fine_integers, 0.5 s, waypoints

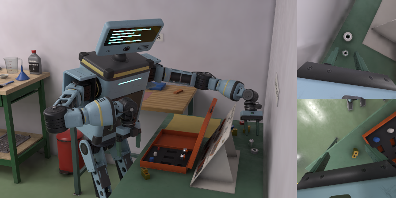R 378 -258 1007, -1 0 -100, 0 100 0, 110. L 664 397 957, 33 -39 -86, -76 -65 0, 47. Base. Camera 1430 -1285 1739, -64 70 -32, 74 67 0
37782,-25766,100722,7,-31359,-32,11000,66433,39683,95697,25694,-11886,7039,4700,0,0,0

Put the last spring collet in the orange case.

37785,-25756,100709,7,-31363,-35,11000,66532,39222,91485,25579,-11972,7028,4700,-7,-10,0
